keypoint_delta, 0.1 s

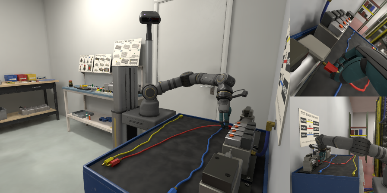R 349 268 672, 12 98 -14, -63 -4 -77, 10, tips 12 27 104, 18 51 106, 3 49 105. Base. Camera 324, 0 20 98, 100 0 0

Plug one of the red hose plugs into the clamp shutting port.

R504500499494499491507500506t503511496i499492497m500497499 B500500500
